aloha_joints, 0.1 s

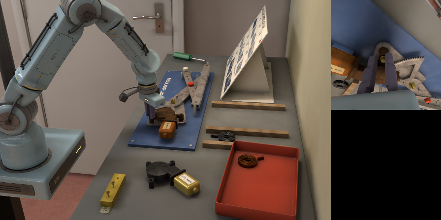R joints -10 33 32 117 -39 43 1, 426 250 53, 0 0 -100, -75 66 0, 17. Torso joints 572. Base. Camera 769 -1006 727, -19 87 -46, 98 20 -4
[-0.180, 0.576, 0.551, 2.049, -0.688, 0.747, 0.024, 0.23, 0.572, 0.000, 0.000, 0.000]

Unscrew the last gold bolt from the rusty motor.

[-0.276, 0.556, 0.430, 2.038, -0.576, 0.723, 0.402, 0.19, 0.572, 0.000, 0.000, 0.000]
